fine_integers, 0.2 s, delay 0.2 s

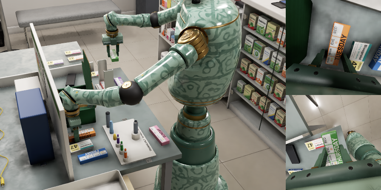R 482 -240 122, 0 0 -100, -93 -38 0, 39. L 534 365 17, -1 0 -100, -49 87 0, 54. Base. Camera 81 1521 1023, 11 -83 -55, -99 -13 1
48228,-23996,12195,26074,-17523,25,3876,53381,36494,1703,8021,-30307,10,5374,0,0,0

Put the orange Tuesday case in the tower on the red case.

48228,-23991,12207,26074,-17523,25,2899,53369,36479,1724,8020,-30308,11,2881,-2,0,0
